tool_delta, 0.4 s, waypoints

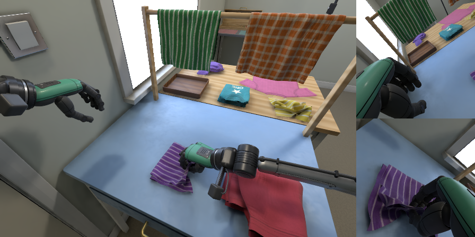R 27 482 305, -21 96 17, -76 -27 59, 1, tips 16 43 119, 21 57 123, 4 61 124, -13 60 121, -28 62 109. L -234 262 341, 24 93 26, -44 34 -83, 24, tips 15 -27 124, 21 -66 125, 4 -67 125, -12 -67 121, -27 -69 109. Base. Head 6 32. Camera 1280, -1 65 76, 100 2 0

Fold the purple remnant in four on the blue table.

R500503501500500500499t500503500i499496499m500497500r500497500l500497500 L500500500500500500501t500501500i500499500m500500500r500500500l500500500 B500500500 E500500
